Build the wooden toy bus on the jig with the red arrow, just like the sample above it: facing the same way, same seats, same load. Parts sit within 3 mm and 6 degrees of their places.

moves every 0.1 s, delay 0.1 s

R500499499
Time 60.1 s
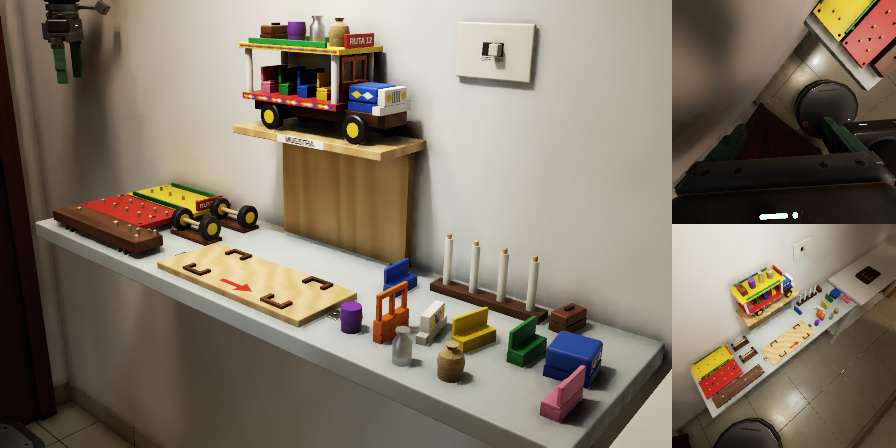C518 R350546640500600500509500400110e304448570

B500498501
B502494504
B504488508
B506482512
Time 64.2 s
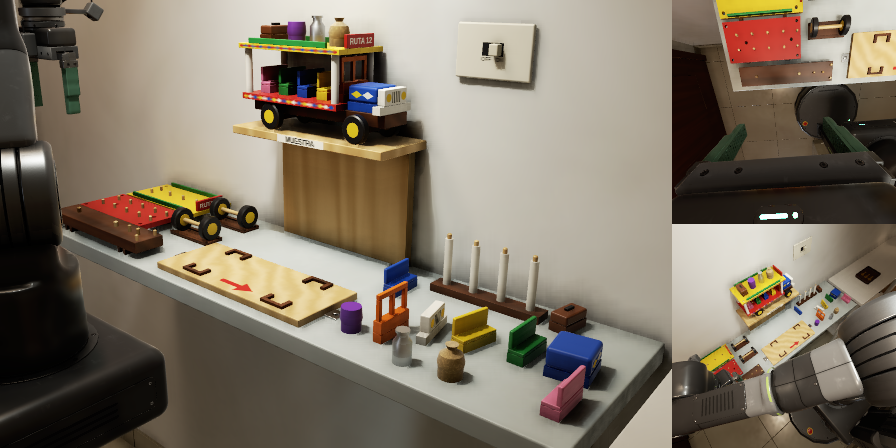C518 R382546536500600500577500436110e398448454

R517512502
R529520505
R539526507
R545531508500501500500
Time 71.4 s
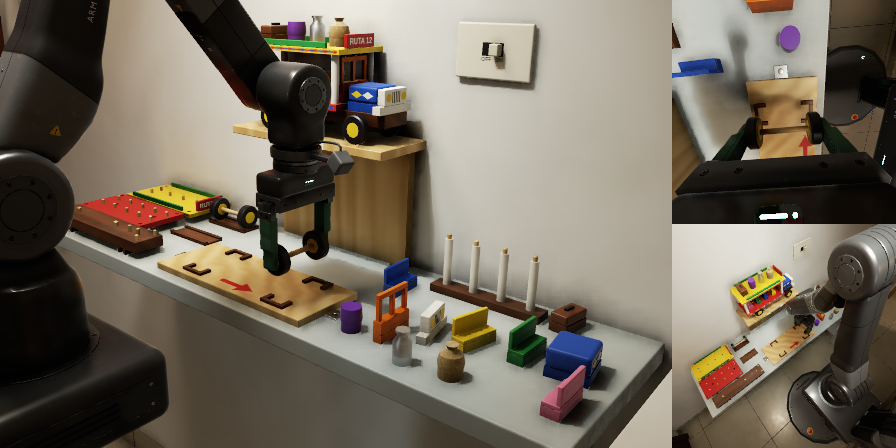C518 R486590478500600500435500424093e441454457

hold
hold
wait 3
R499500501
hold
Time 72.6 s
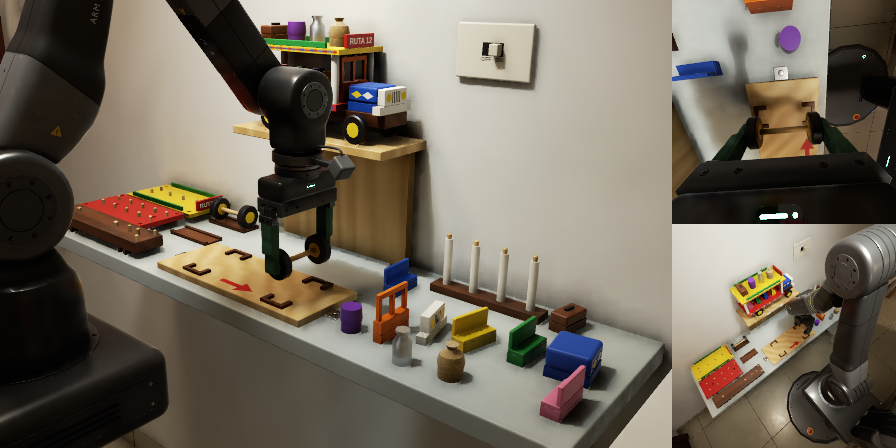C518 R486592478500600500434500425093e442454458

R499514500
R499511499
R499506499
R499504499
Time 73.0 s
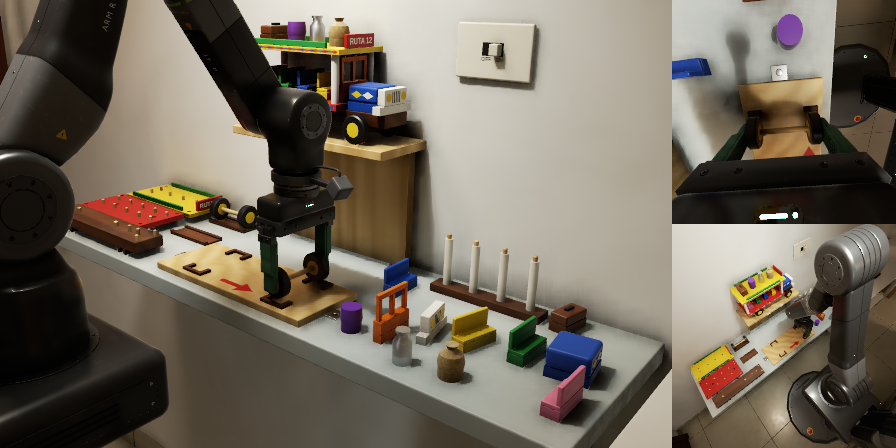C518 R486599478500600499434499425093e447458463

R500503500
hold
hold
hold
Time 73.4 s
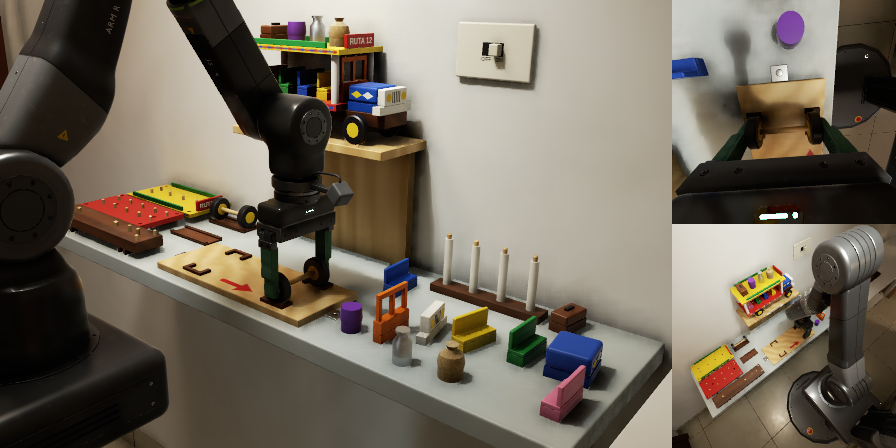C518 R486600478500600499434499425093e448458464

R499500499500500500514
R499500499500500500510
hold
hold
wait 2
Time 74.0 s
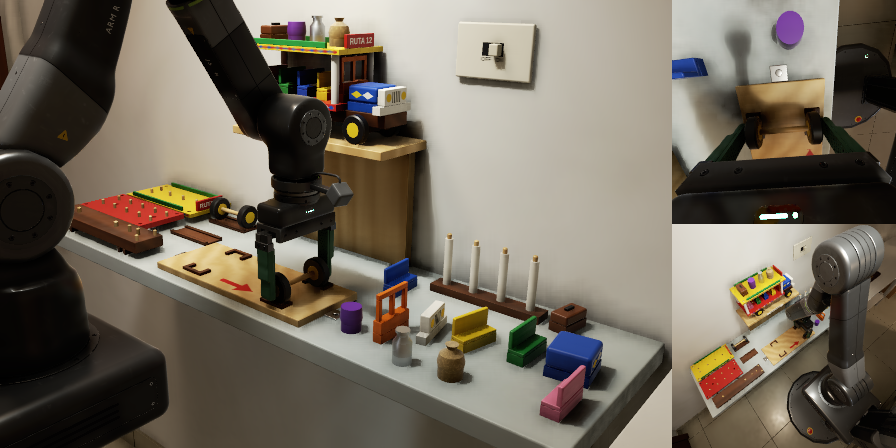C518 R486600478500600499434499425103e448458464

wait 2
R499490500
R499479500
R497468502500498500500
R494462506500496500503
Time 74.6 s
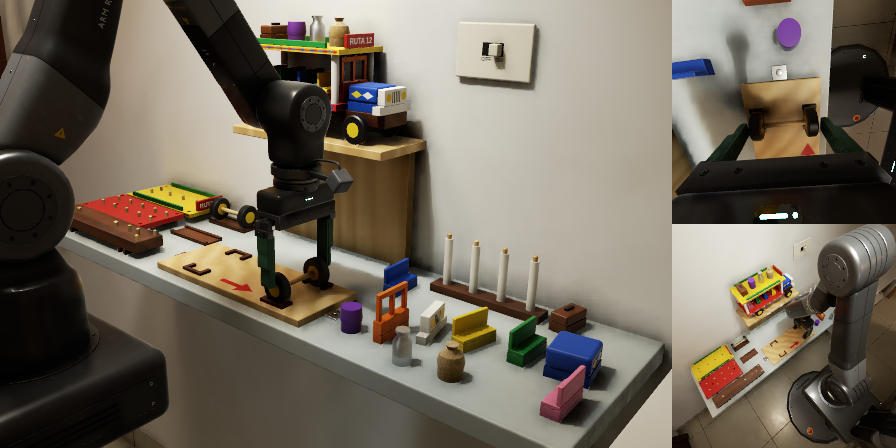C518 R485592478500600499435499424103e442454458

R485464515500491500500
R476472524500486500500
R470482532500482500500
R468490535500479500500
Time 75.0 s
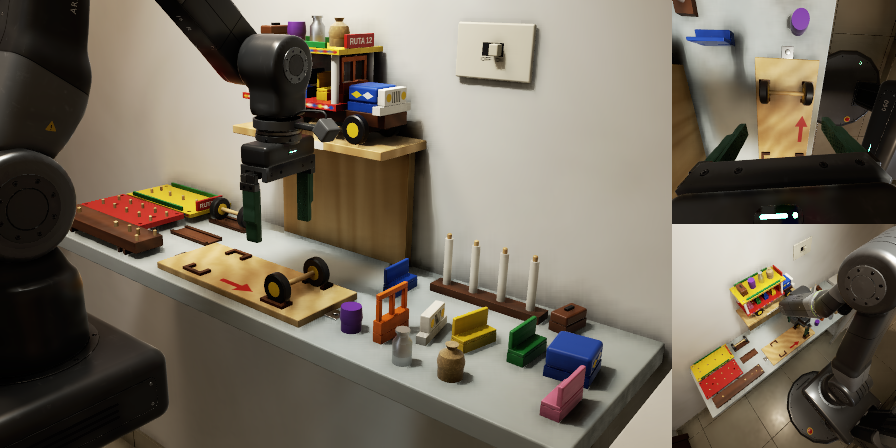C518 R476579488500600499451500413106e429449453

R466496537500478501500
R465499538501478501500
R464502539501477501500
R464503540501477501500
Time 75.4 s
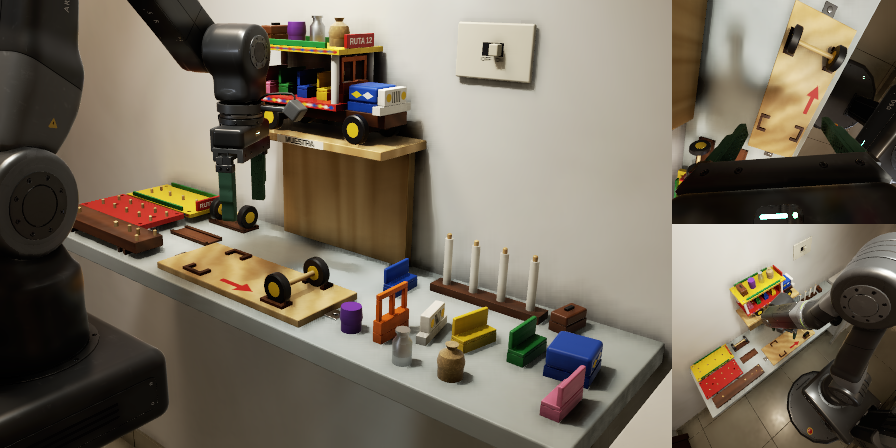C518 R463578503500600499479499402106e424449456

R465504541500477501500
R467504541500477500500
R468504542501476500500
R469504543501476501500
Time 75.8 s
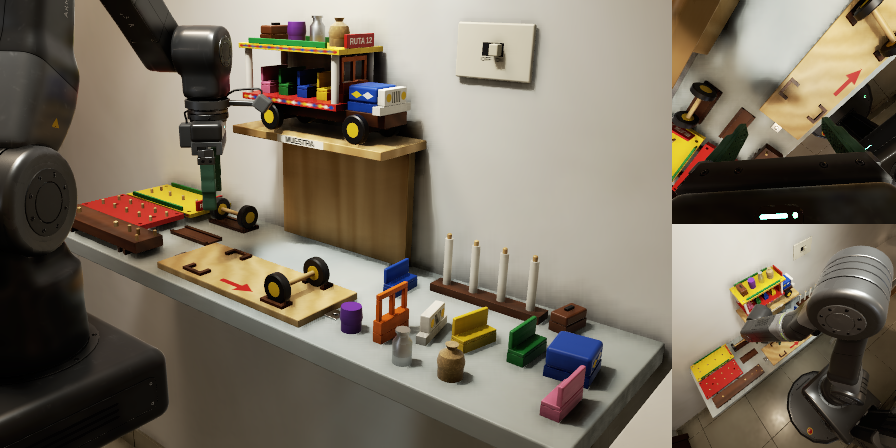C518 R446580523501600499519499402106e417453468

R473505544501476501500
R476505545501475501500
R482506547501475501500
R490507548501476500500
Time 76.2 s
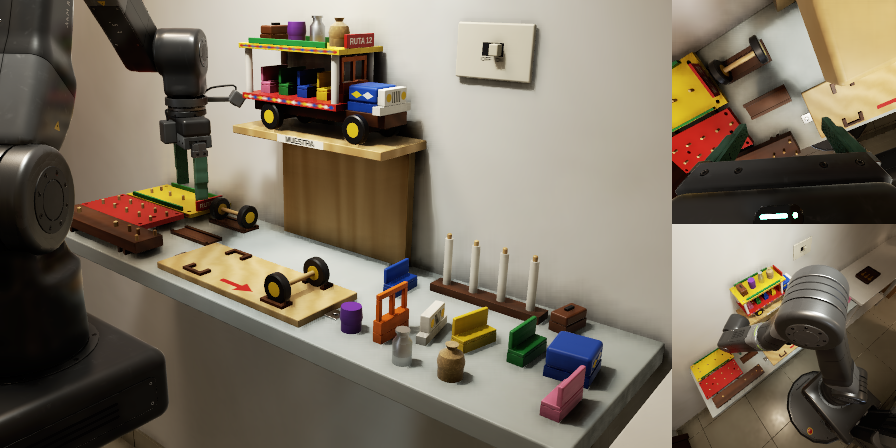C518 R435582543500600500554500416106e414459480

R505508545500479500500
R520508539500483500500
R533509530501489501500
R538509520501494501500
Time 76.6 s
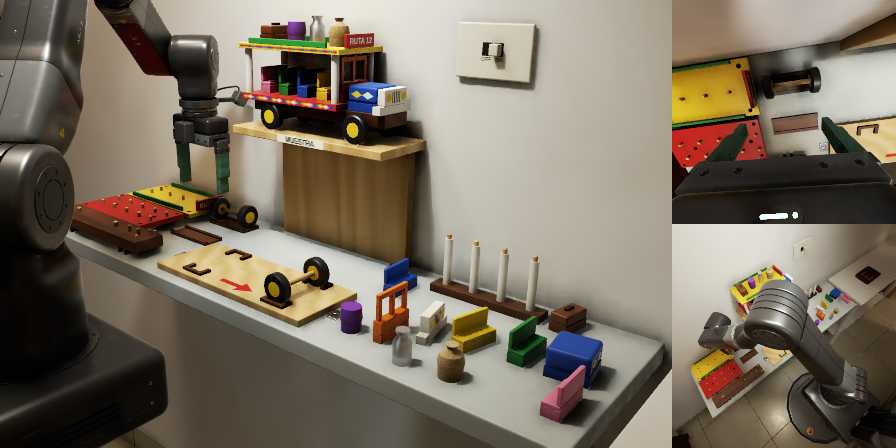C518 R440586560500600499573499432106e415466491

R529510510
R515510504501499499500
R505506501
hold
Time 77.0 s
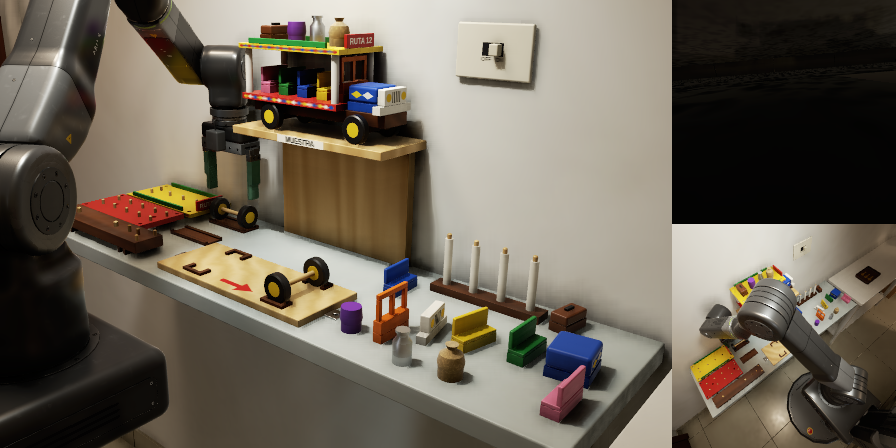C518 R450590564500600500576500435106e422472498

hold
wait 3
R501499497
hold
hold
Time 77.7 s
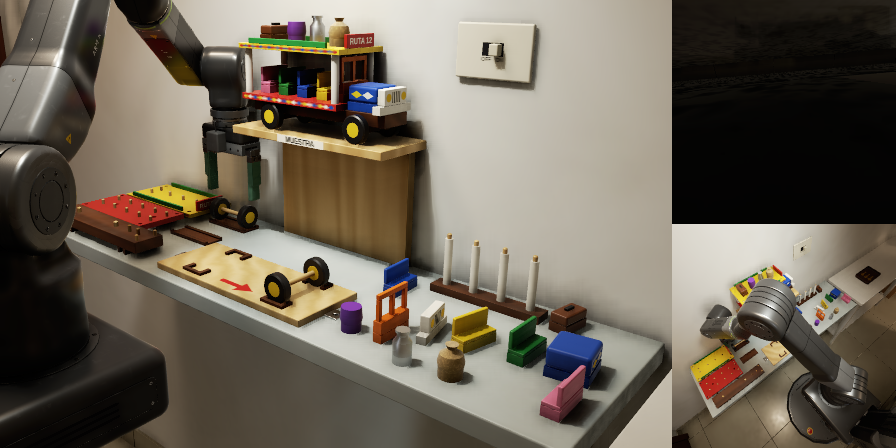C518 R450590564500600500576500435106e422472498

hold
R499506500
R499513500500501500500
R499518500
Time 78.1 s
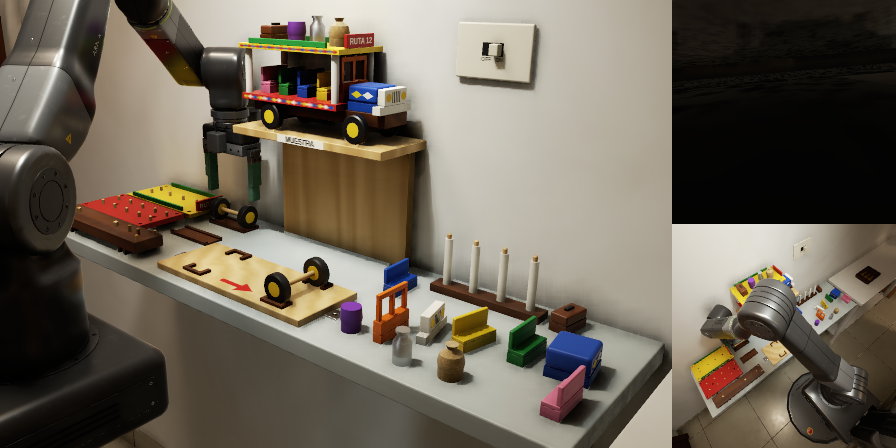C518 R450591564500600500576500435106e422473499

R500519499
R500518499
R500515499
R500507499
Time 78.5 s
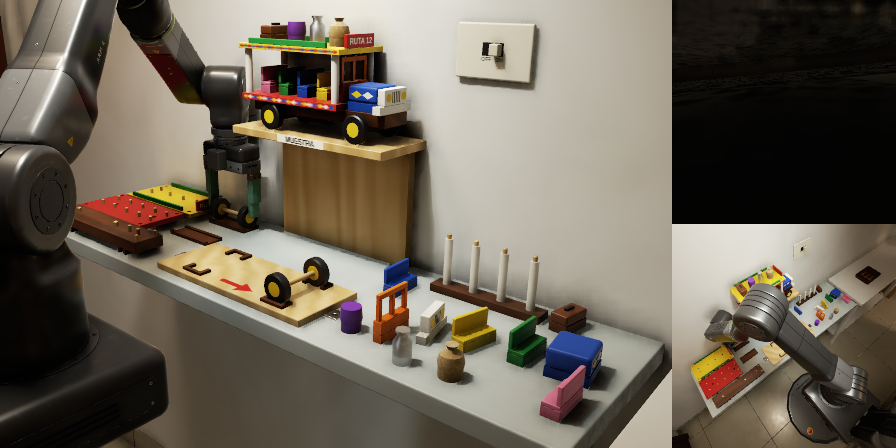C518 R450600564500600500575500434106e423477503

R500501499
hold
R500499498500500500460
R500499498500500500460
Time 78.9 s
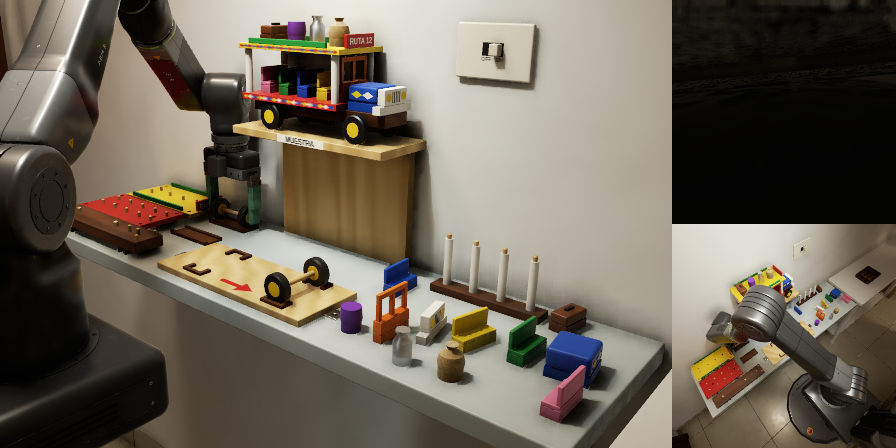C518 R450602564500600500575500434106e423478504

R500499499500500500460
R500499499500500500460
R500499499500500500490
R500499499500500500490
R500499499500500500490
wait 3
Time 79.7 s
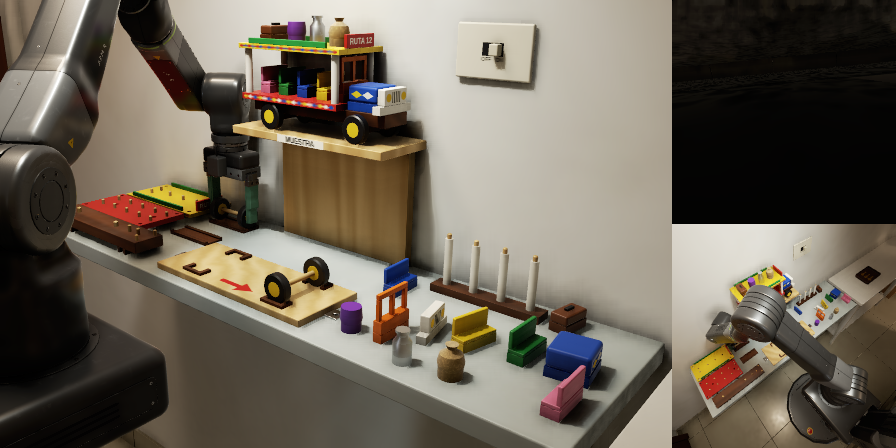C518 R450602564500600500575500434093e423478504

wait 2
R501490499
R500481499
R499475498
R496474496500498500500
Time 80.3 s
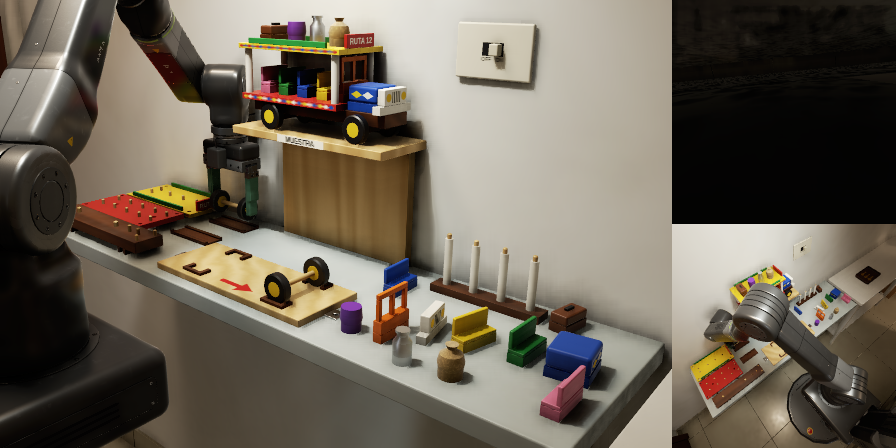C518 R450595564500600500575500434093e422475501

R485478489500492500500
R474484480500486500500
R468489471500479500500
R468492464500474501500
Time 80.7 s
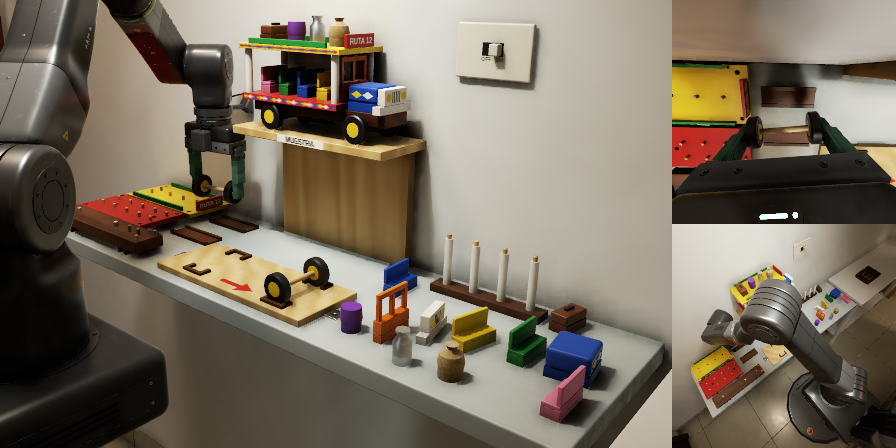C518 R440588556500600500587500451093e417467492

R476494459500470501500
R488494456500467500500
R500494455500466500500
R509494456500466500500
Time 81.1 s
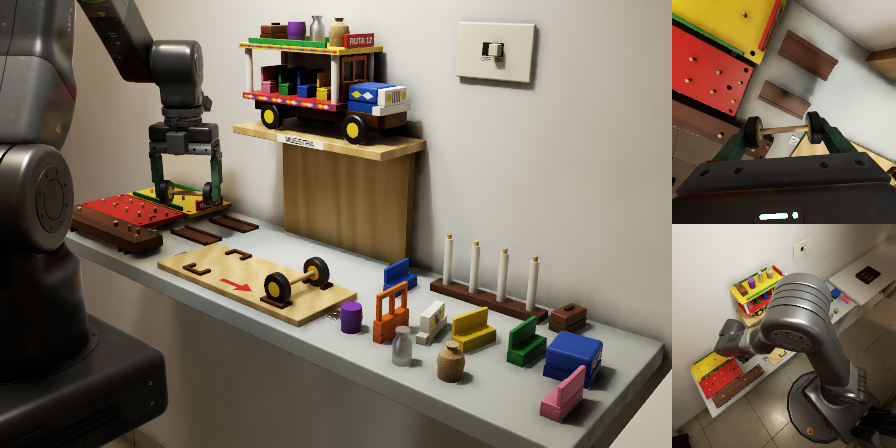C518 R434586538500600501600500498093e413458479

R516495457499466500500
R521496458499467500500
R525497459500468500500
R526499461500469500500
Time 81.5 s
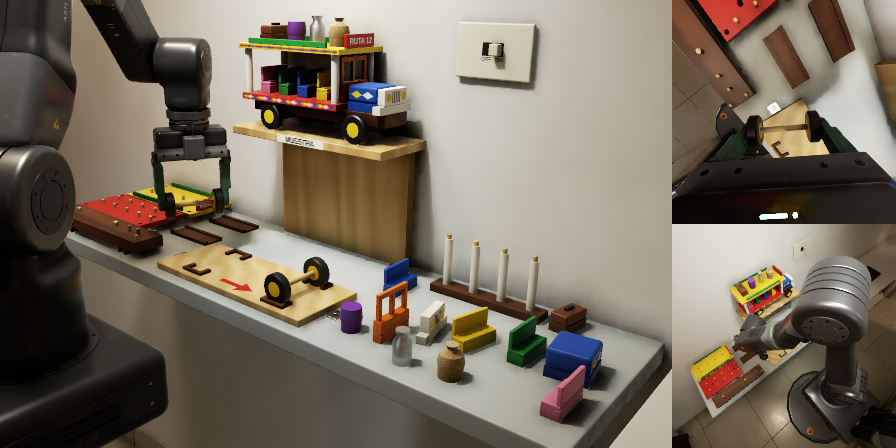C518 R442584522500600500591500542093e416454471

R525503466500473499500
R521509471500477499500
R513514481499485500500
R506515491499493500500
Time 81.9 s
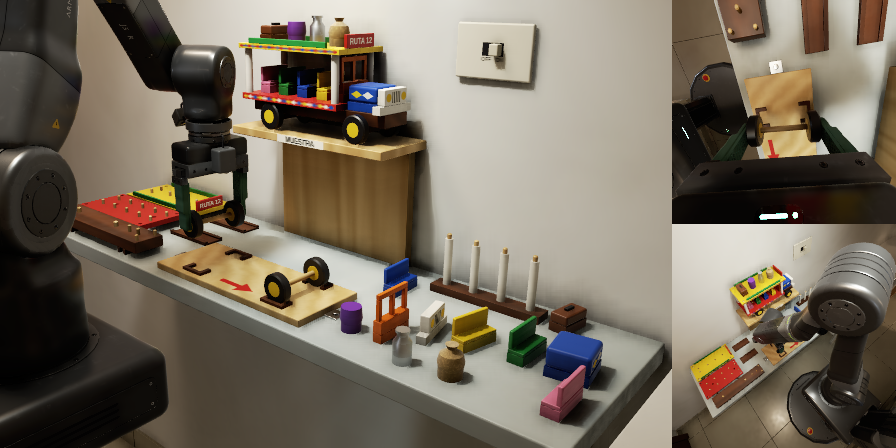C518 R452587508499600501568500573093e421452465

R502510497500497499500
hold
hold
hold
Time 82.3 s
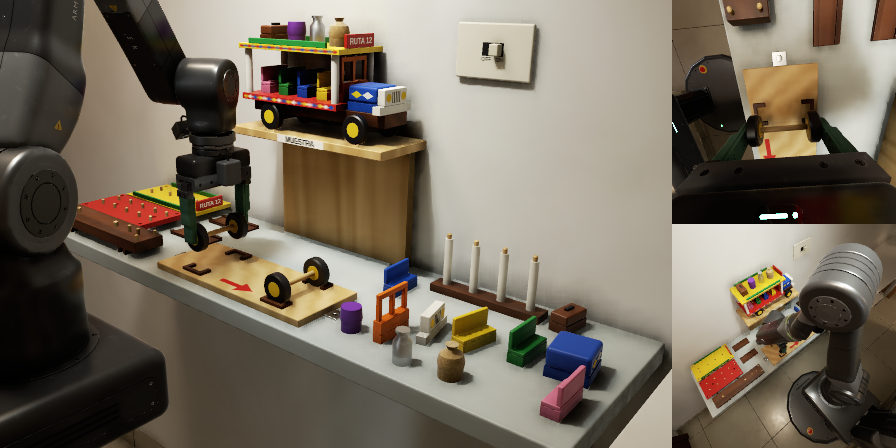C518 R453591507500600500565500576093e423453468

hold
hold
R500500500
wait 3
R499506500
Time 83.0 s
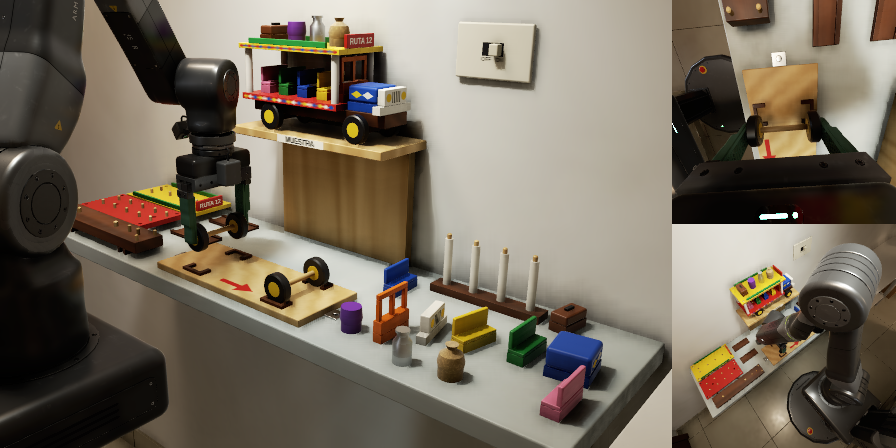C518 R453591507500600500565500576093e423453468

R498512501
R499514501
R500513499
R500509498
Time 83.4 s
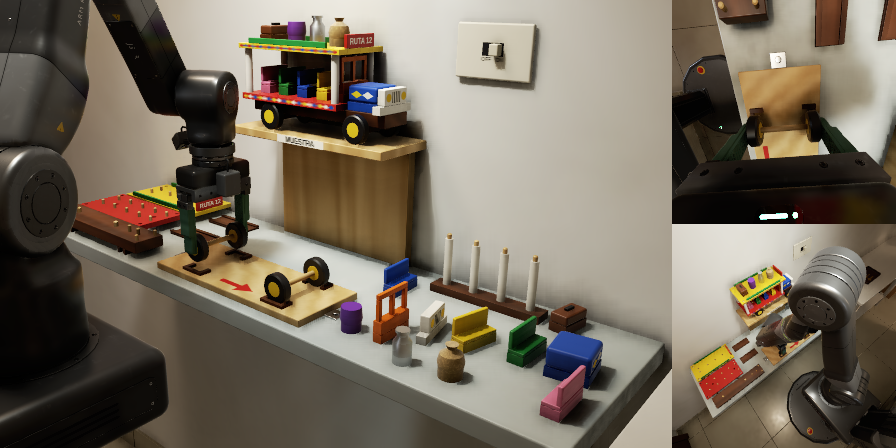C518 R452596507500600500565500576093e424456474

R500506499
R500504500
R500503500
hold
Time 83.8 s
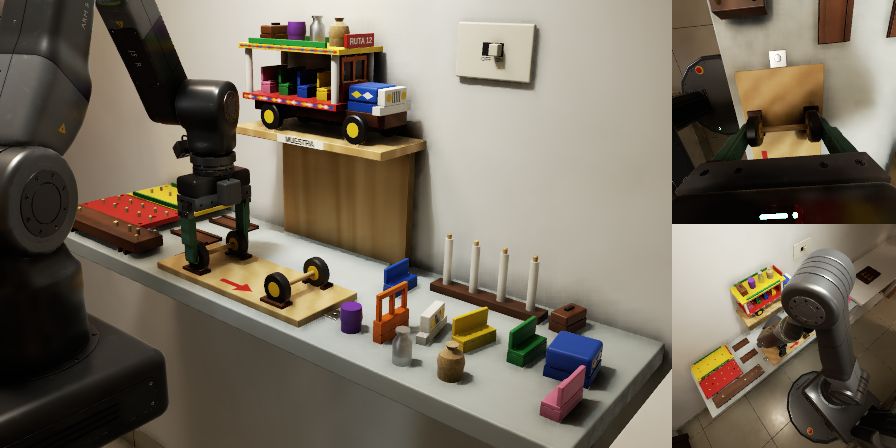C518 R452599507500600500565500576093e425457476

hold
R499500499500500500514
R500500499500500500510
hold
hold
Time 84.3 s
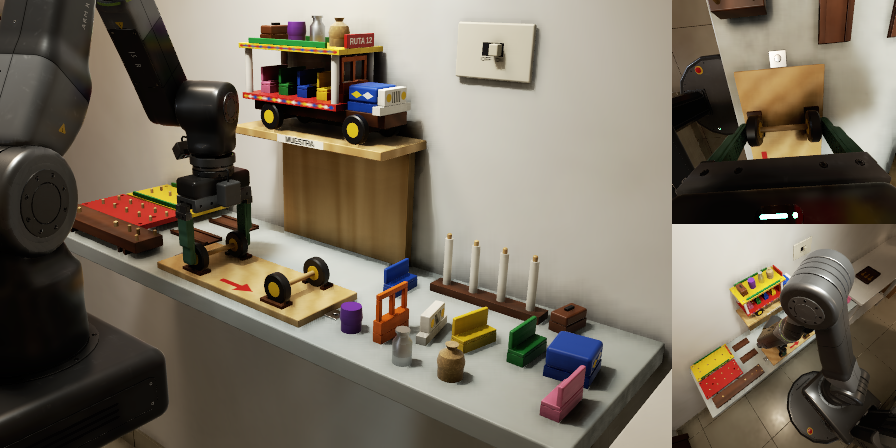C518 R452599507500600500565500576107e425457476

hold
hold
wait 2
R499489499
R499477500
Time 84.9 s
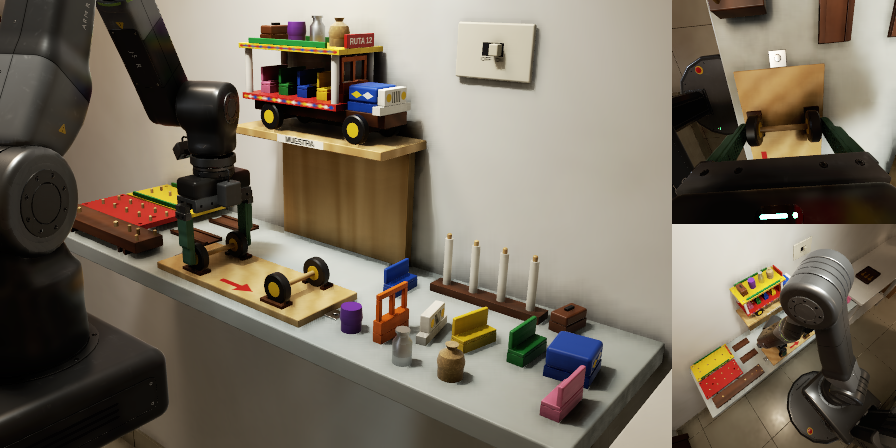C518 R452599507500600500565500576103e424457474

R496464502
R490458505500500500465
R477463514
R465475523
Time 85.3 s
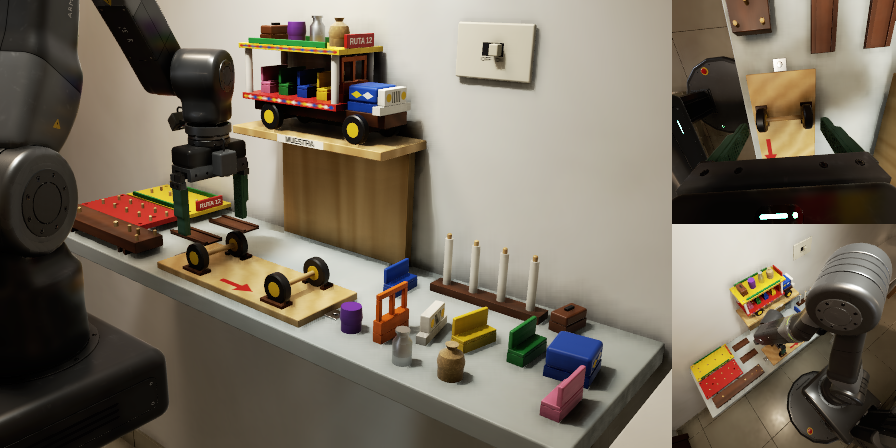C518 R449583509500600500566499576103e418450461

R455490530
R450502534
R448508536
R447511535
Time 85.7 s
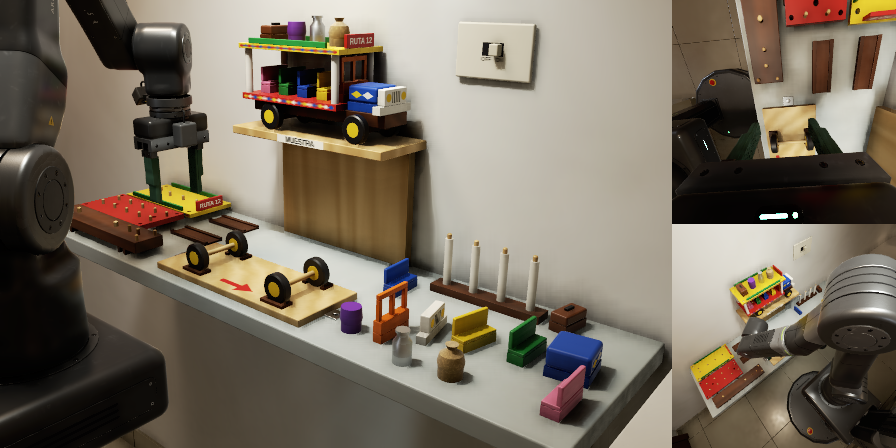C518 R432579521501600500565500576068e411451463

R447513534
R449515534
R452516532
R458516528
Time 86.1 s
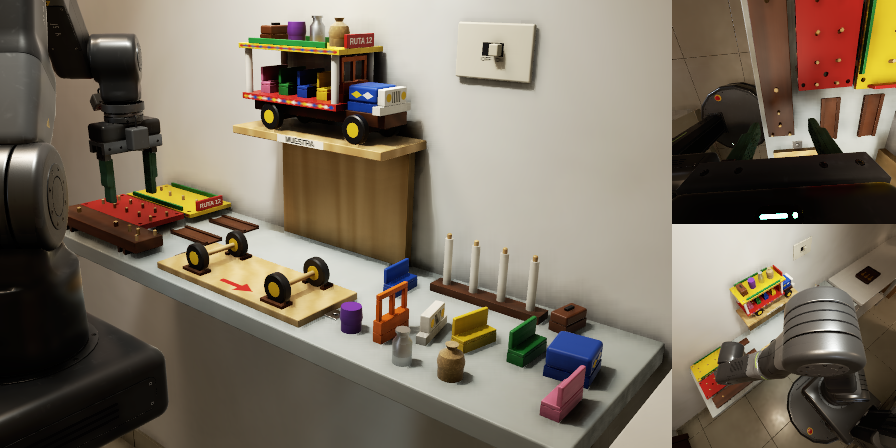C518 R409584536501600500565500576068e401456475

R471515519
R485514510
R494509504
hold
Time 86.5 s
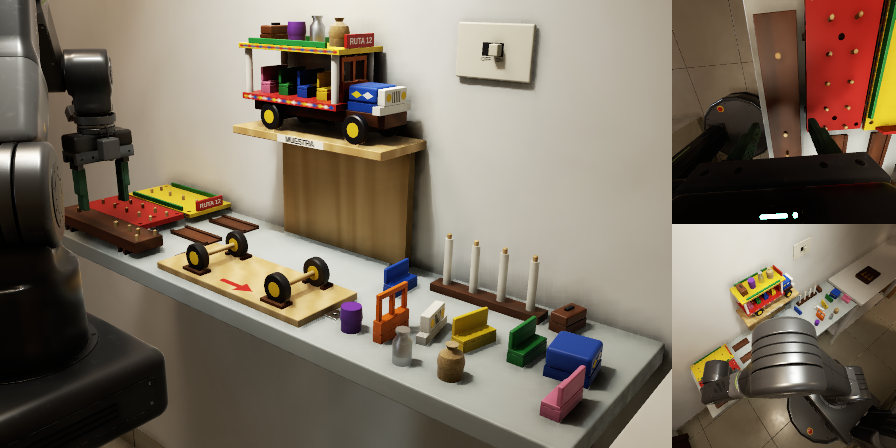C518 R395591545501600500565500576068e394463485

hold
hold
hold
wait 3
R501508499
